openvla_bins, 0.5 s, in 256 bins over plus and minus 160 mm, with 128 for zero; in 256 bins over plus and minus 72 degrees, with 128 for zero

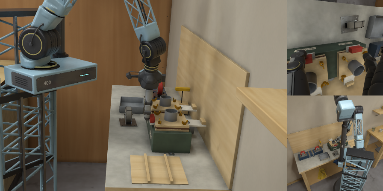R 18 29 1623, -7 79 61, 3 -61 79, 152, tips 0 -93 176, 30 125 157, 0 91 178, -30 124 158. Camera 672, 6 -95 -30

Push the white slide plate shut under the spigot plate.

119 125 126 128 128 128 255 128 128 128 128 128 128 128 128 128 128 128 128
